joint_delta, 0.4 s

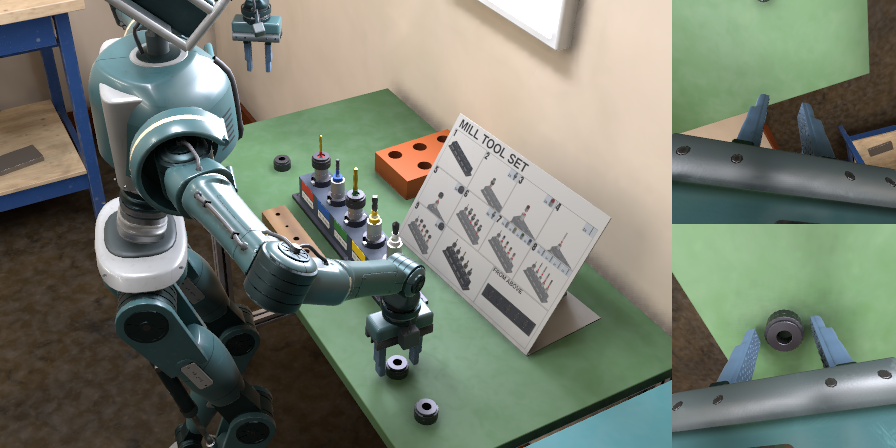R joints 94 73 -125 107 -99 60 -67, 377 -387 843, 0 0 -100, 98 22 0, 58. L joints 114 109 -103 128 -90 103 -88, 258 449 1027, -1 0 -100, -95 30 1, 34. Torso joints 433. Base. Camera 35 -1441 2014, 17 77 -61, 98 -21 0

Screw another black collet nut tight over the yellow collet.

R500500500500500500500473
